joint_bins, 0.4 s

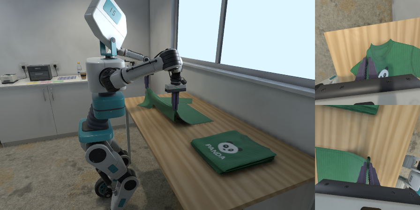R joints 116 34 -118 103 -71 73 -29, 448 -153 916, 0 0 -100, -100 0 0, 8. L joints -39 119 23 90 114 -72 -78, 450 466 916, 0 0 -100, 100 0 0, 7. Torso joints 323. Base. Camera -48 -1147 1338, 33 88 -34, 94 -35 0

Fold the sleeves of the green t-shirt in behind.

128 128 128 128 128 128 128 15 128 128 128 128 128 128 128 16 132 128 128 128
